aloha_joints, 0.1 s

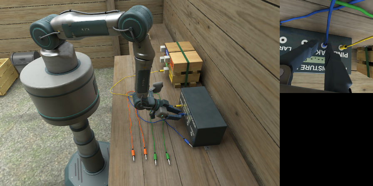R joints 35 75 110 -27 -62 6, 573 -256 66, 83 -9 -55, 20 97 14, 25. Torso joints 410. Camera 193 -873 810, 20 74 -65, 96 -29 -4
[0.606, 1.311, 1.928, -0.466, -1.076, 0.113, 0.28, 0.410]

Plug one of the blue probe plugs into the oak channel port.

[0.614, 1.282, 2.001, -0.359, -1.118, 0.109, 0.28, 0.410]
